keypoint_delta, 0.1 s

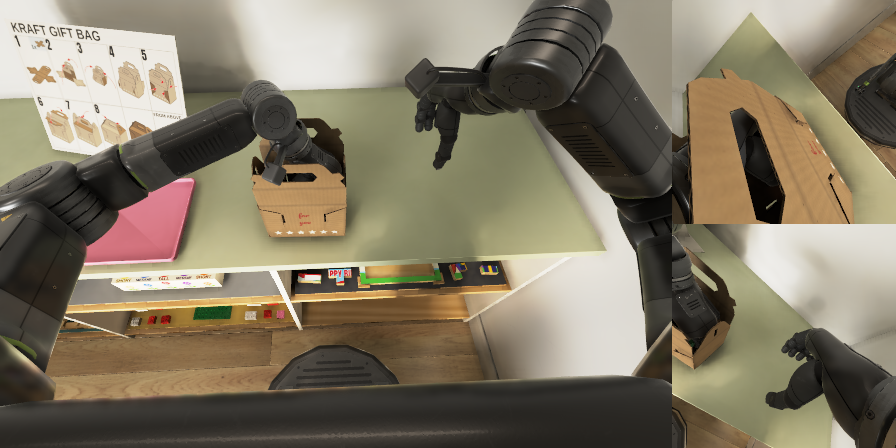R 155 336 362, 0 100 0, -14 0 99, 70, tips 15 4 124, 21 89 125, 4 90 125, -12 90 121, -27 92 108. L -44 499 363, -23 97 0, -97 -23 -2, 46, tips 15 -4 124, 15 -87 125, 6 -43 71, -10 -41 62, -22 -40 56. Base. Head -2 57. Camera 1389, 0 85 52, 100 0 0

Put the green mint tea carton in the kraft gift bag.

R500500500500500496499500505t499500500i500500500m500501500r500500500 L500466500495499500503501500t500501500i500499500m500500503r500500501l500499501 B500500500
